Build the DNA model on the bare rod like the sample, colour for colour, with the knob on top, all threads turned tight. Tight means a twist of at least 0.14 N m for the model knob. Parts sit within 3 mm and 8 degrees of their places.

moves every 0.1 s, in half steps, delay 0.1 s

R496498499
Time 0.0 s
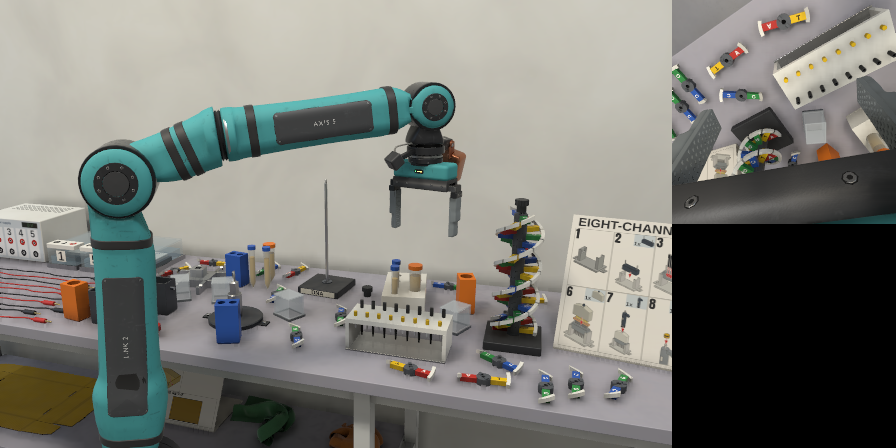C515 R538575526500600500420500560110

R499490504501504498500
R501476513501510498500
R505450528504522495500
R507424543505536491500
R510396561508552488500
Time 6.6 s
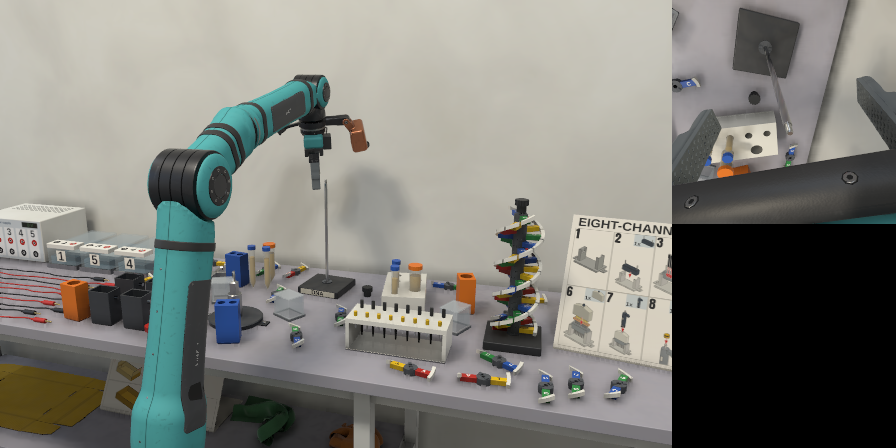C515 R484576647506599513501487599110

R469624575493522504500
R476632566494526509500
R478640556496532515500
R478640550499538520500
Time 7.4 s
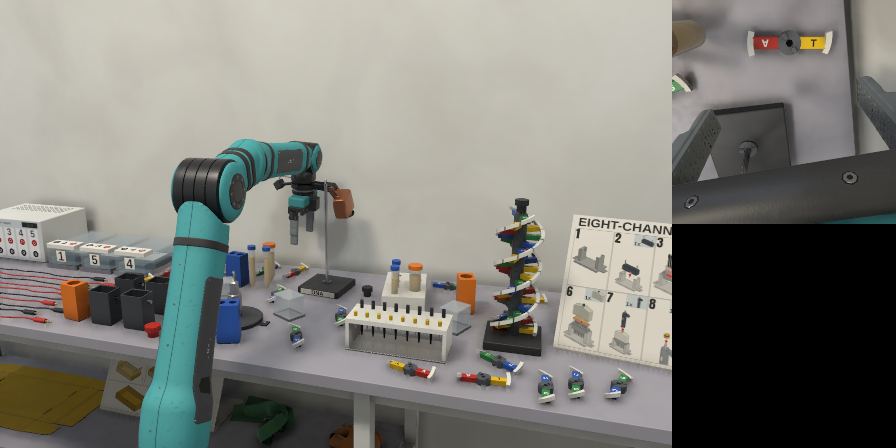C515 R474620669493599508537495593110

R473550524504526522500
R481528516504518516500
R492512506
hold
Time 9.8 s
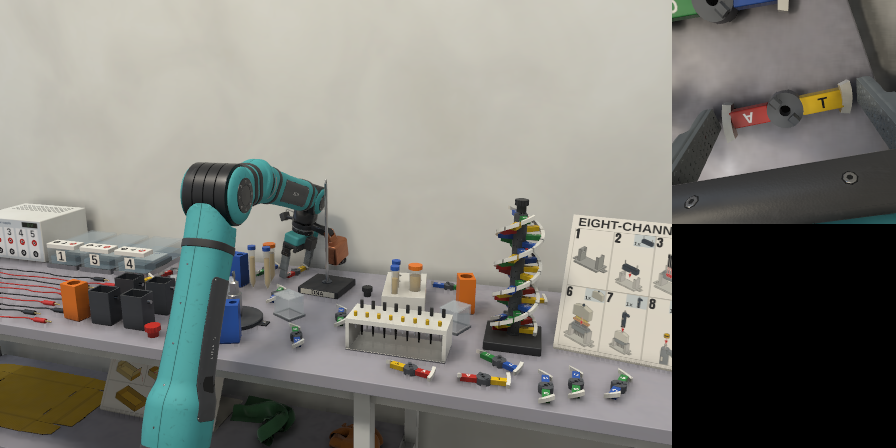C515 R469645675480597513554500584110

hold
R499496498500500500460
R499496498500500500460
R499498498500500500460
R501498498500500500490
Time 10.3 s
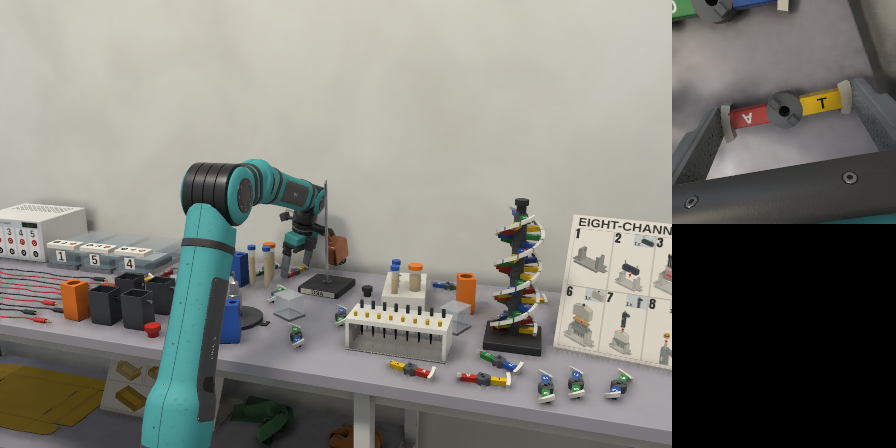C515 R469645675480597513554500584099

R501498498500500500490
R501498498500500500490
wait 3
R501488498
R501474496
R503450497500498500500
R508430492499496498500
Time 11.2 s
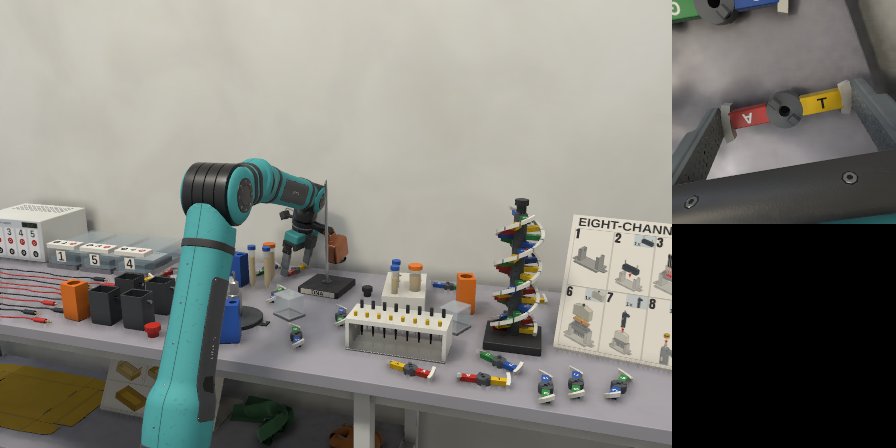C515 R469642675480597513554500584099

R518410486498490491500
R527394476496486484500
R537380462492478477500
R542372451489472472500
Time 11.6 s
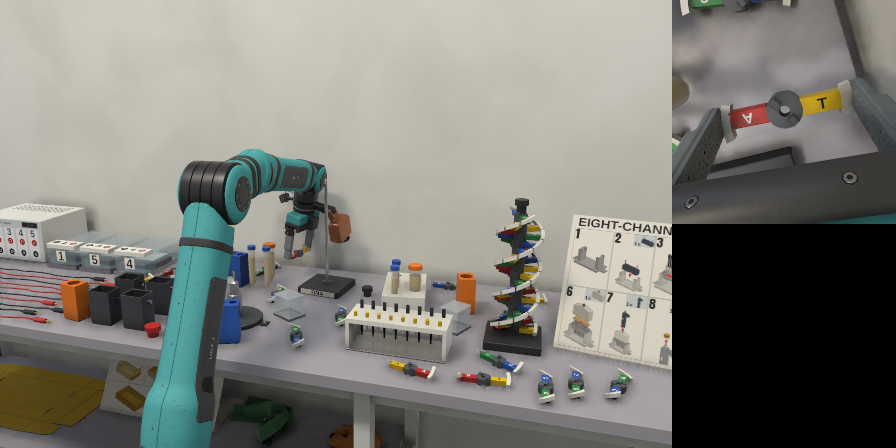C515 R472628672485598510549498587099

R541364443488468470500
R534360435486466469500
R521360423488466470500
R510370409491466473500
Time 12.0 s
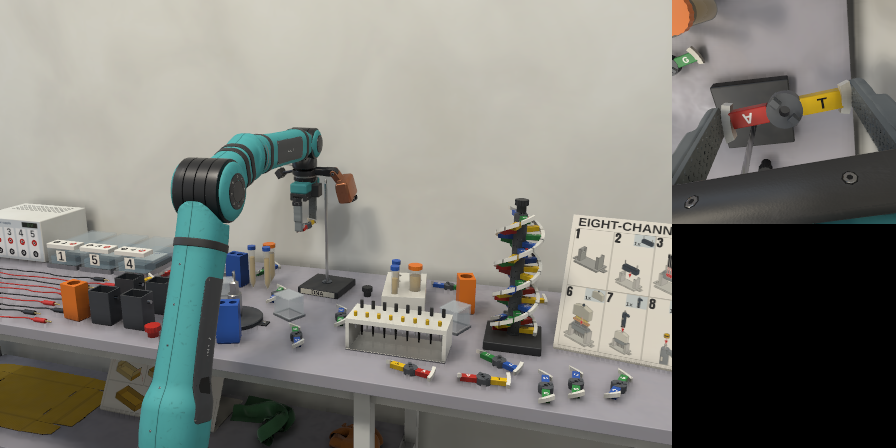C515 R479605663502600501531498595099

R498392392498468479500
R491420373500470485500
R482460360504472495500
R474494354503474503500
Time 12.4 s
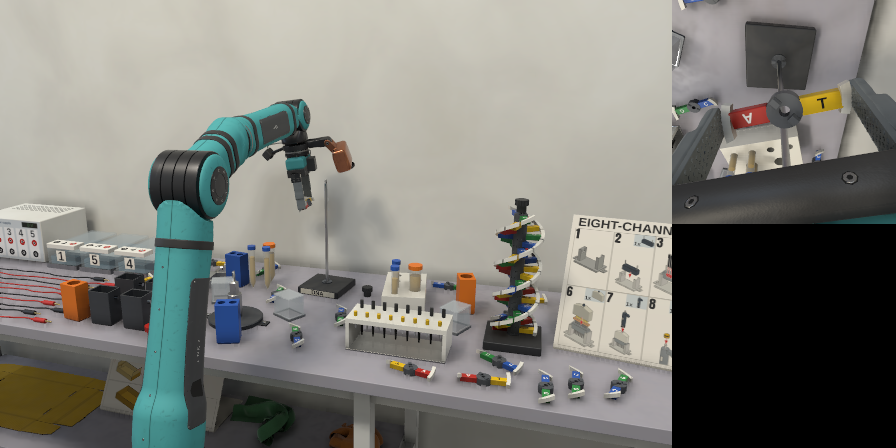C515 R478587644514599501512497599099

R468526352502476509500
R463548353501476513500
R460564357498476516500
R462574359497476518500
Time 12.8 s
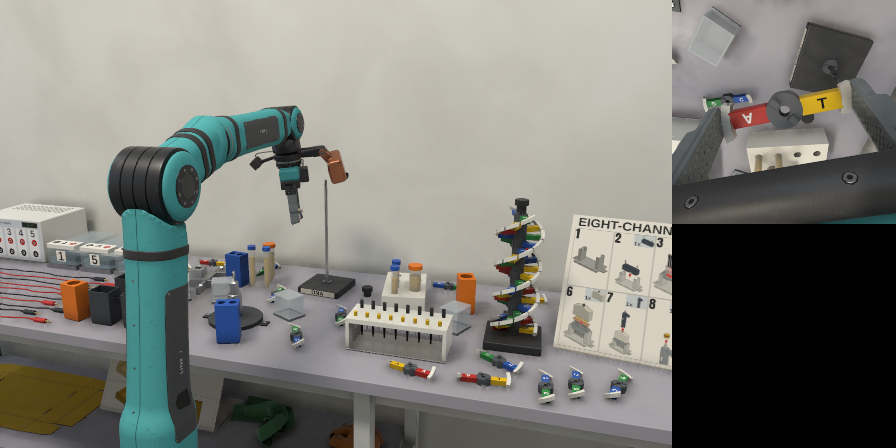C515 R472594615507600504495496600099

R461580363497478520500
R463584363494478521500
R464586366494478521500
R466588366492478521500
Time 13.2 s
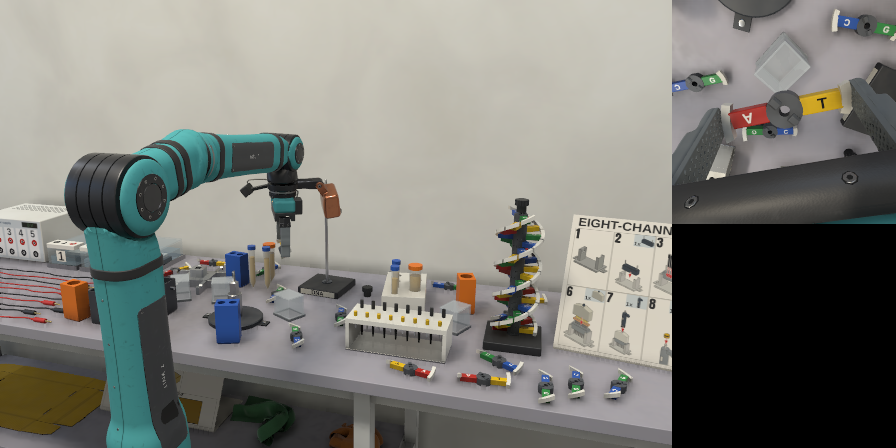C515 R465609592494600502481497598099

R466588366490478520500
R468588367491478518500
R469590378491480516500
R471590393492482514500
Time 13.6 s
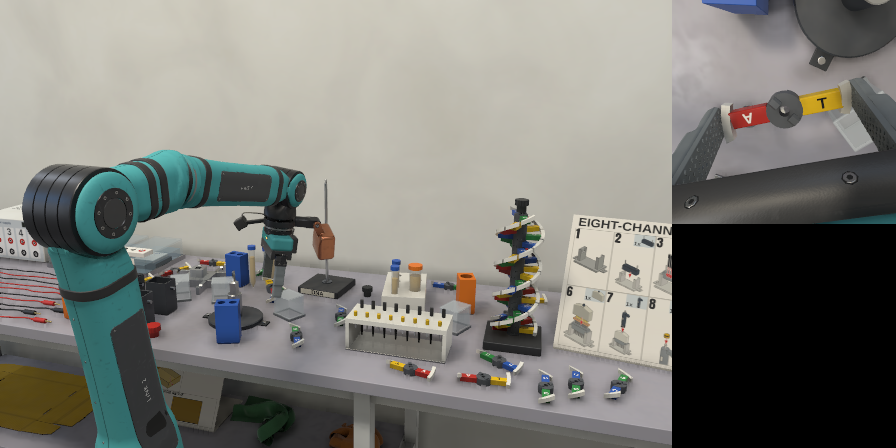C515 R460623571484599496470499595099

R478588419493486511500
R484582444494490507500
R492570469497494503500
R496554484
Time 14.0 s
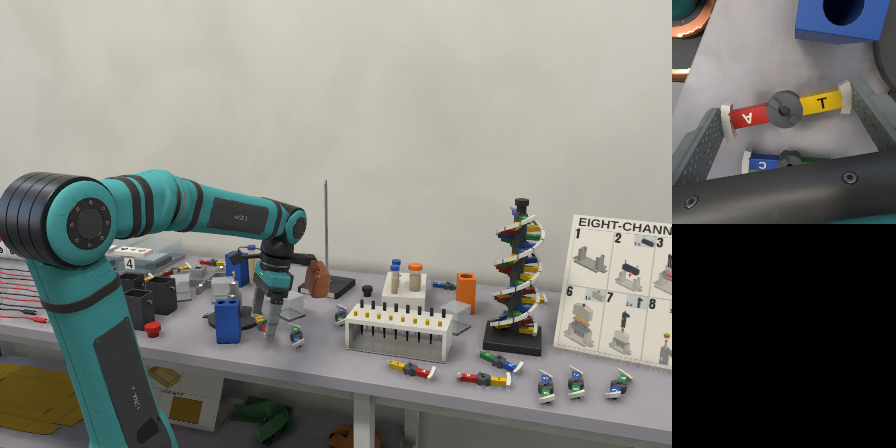C515 R456638558478597491462500593099

R499536496
R499520498
R500508500
hold
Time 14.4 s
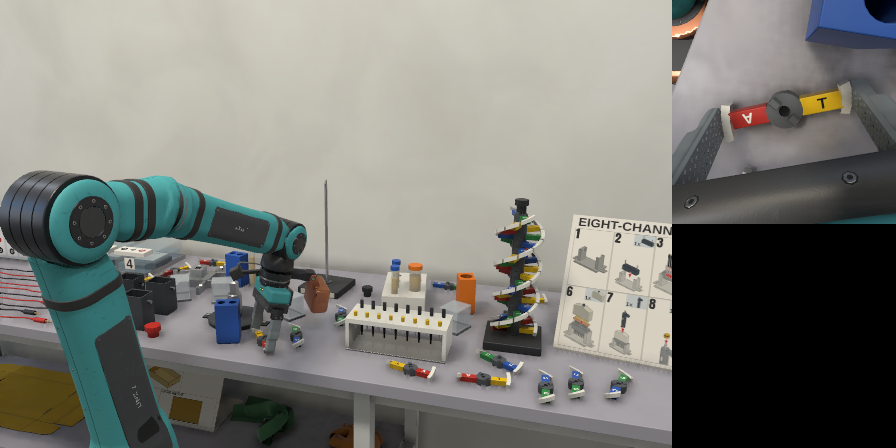C515 R456645557478597490462500592099

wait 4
R498498499
R496500499
hold
hold
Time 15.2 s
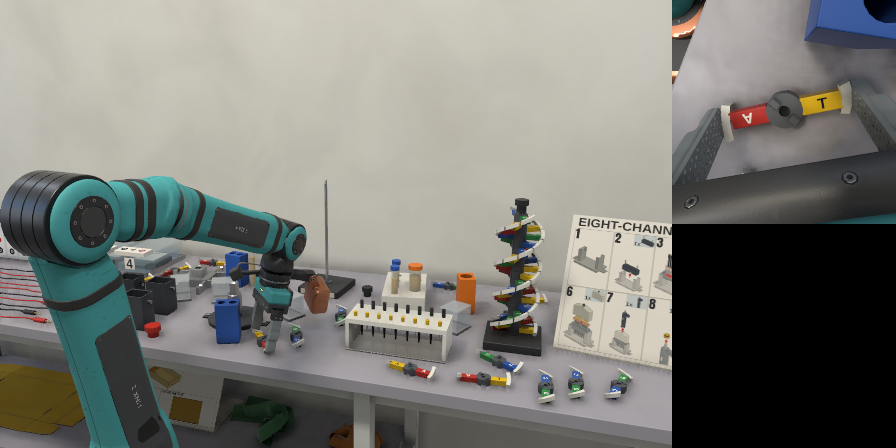C515 R456645557478597491462500592099

hold
R498498499500500500511
hold
hold
R501498498
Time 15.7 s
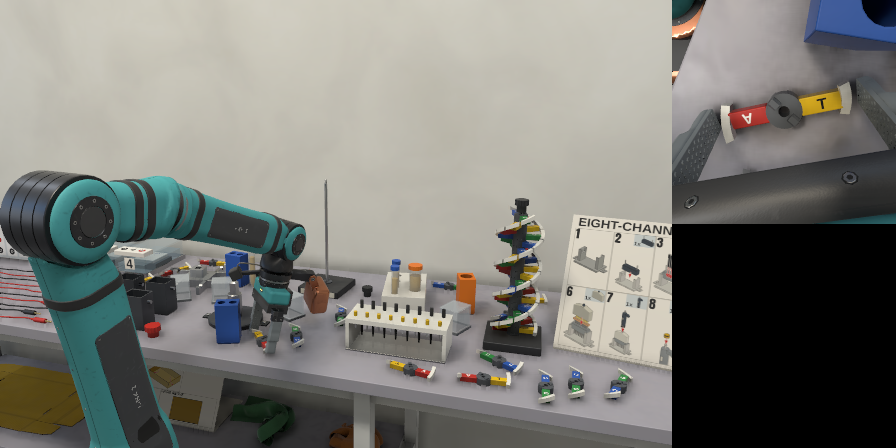C515 R455645557478597491462500592110

hold
R501488498
R498476499500500500496
R500454500500506500500
R500440500502512501486
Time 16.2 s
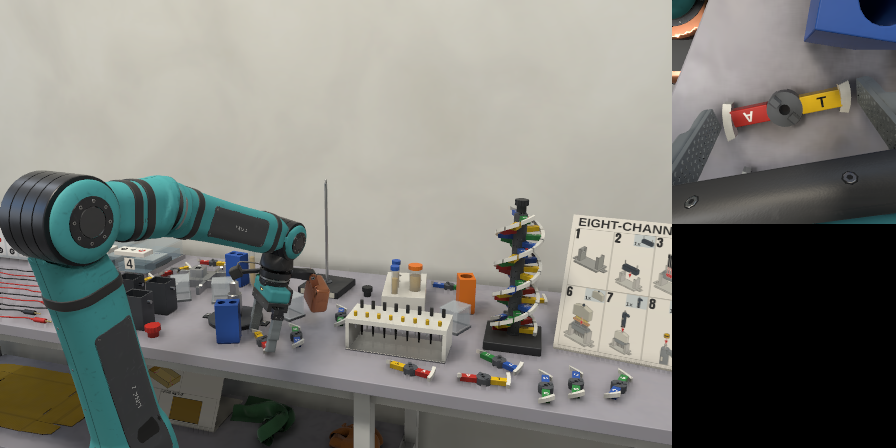C515 R456644557478597491462500592106

R497434495502528501500
R494438492504544499478
R491454489506564502500
R489470489509578505478
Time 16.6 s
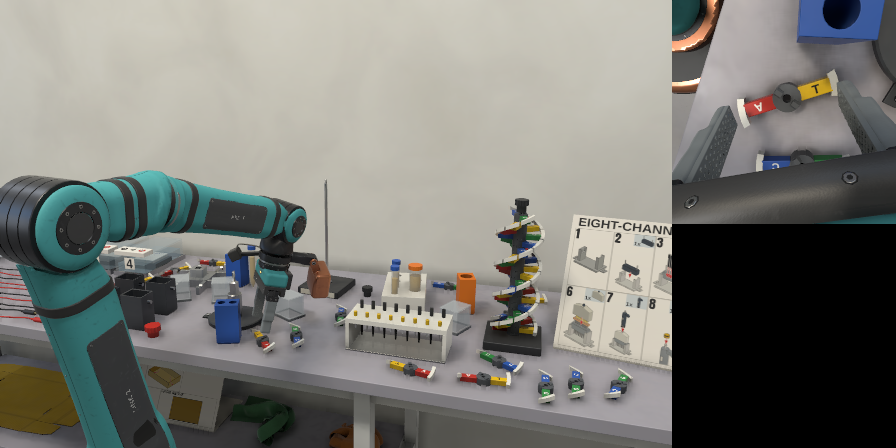C515 R455634557477597495475499597071

R487484488510586509500
R487492488509588511488
R495496488506588514500
R501498488508586517500
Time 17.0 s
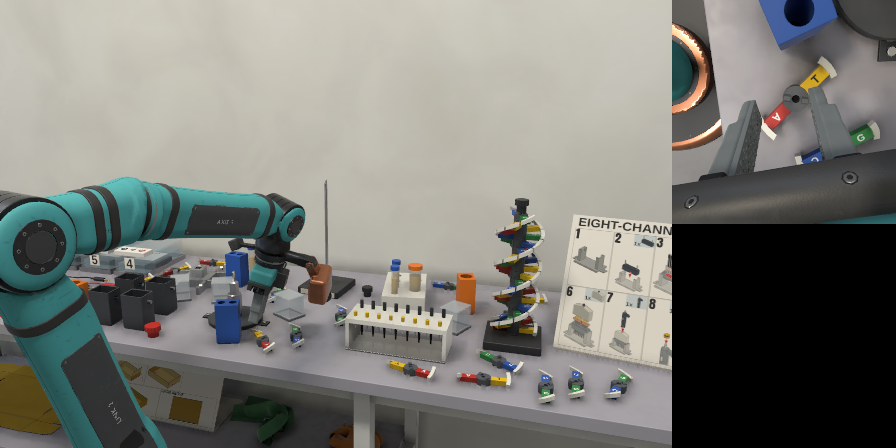C515 R453630555474596515531493595037

R511502489507586519500
R515506490509584519500
R521512493507578519500
R522514496508570517500
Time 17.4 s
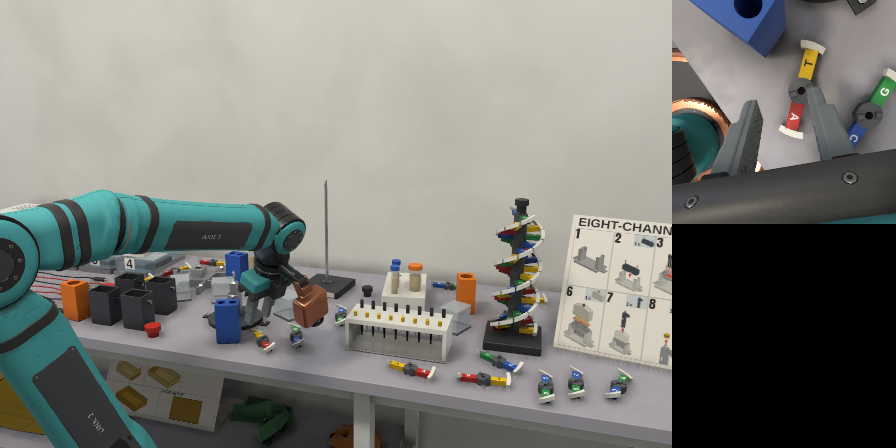C515 R455630553475592530571495571037

R519514499505552512500
R513510499504536507500
R506506500
hold
